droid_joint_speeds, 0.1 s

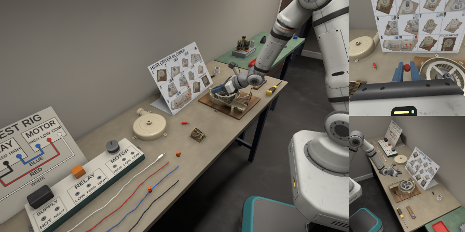R joints 41 29 132 141 40 15, 527 -293 137, 81 -18 -55, -23 -97 -2, 17. Torso joints 555. Base. Camera 395 581 701, 31 -70 -64, -94 -33 -8

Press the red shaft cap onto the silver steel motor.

[0.44, 0.18, -0.24, -0.04, 0.07, 0.03, 1.00, 0.000, 0.000, 0.000, 0.00]
